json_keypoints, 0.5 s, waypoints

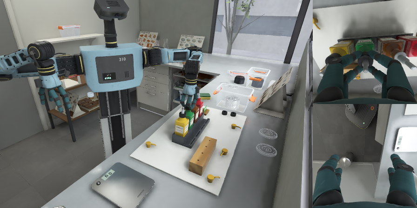R 280 -300 303, 0 0 -100, 83 56 0, 112, tips 19 -66 131, 19 66 131, -19 66 131, -19 -66 131. L 330 335 187, 0 -1 -100, -51 86 -1, 11, tips 20 14 129, 19 -13 129, -19 -9 128, -19 11 128. Base. Camera 1114 -191 667, -82 35 -45, 39 92 0
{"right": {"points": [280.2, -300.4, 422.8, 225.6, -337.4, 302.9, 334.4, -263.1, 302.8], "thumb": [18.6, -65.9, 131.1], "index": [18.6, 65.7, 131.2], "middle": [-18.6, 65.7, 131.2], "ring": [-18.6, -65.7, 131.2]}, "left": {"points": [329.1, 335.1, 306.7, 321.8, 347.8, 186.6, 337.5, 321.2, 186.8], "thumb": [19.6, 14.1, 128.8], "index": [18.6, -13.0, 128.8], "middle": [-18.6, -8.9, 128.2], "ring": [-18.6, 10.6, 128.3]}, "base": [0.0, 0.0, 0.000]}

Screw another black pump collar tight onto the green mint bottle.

{"right": {"points": [280.4, -300.1, 422.9, 225.7, -337.2, 302.9, 334.5, -262.9, 302.8]}, "left": {"points": [328.2, 333.6, 306.2, 328.3, 343.8, 186.2, 329.0, 323.8, 186.2], "thumb": [16.9, -8.1, 117.5], "index": [21.6, 23.9, 100.8], "middle": [-15.6, 21.7, 107.2], "ring": [-15.6, -23.4, 104.2]}, "base": [0.1, -0.1, 0.000]}
